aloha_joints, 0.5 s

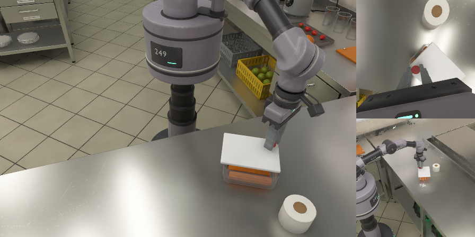R joints -51 74 41 -21 76 -41, 434 497 105, 0 0 -100, 95 -33 0, 25. Torso joints 263. Camera 1034 507 664, -67 -34 -66, -46 89 0
[-0.889, 1.299, 0.724, -0.373, 1.321, -0.720, 0.23, 0.263]

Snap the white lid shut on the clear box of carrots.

[-0.892, 1.315, 0.694, -0.369, 1.334, -0.725, 0.00, 0.263]
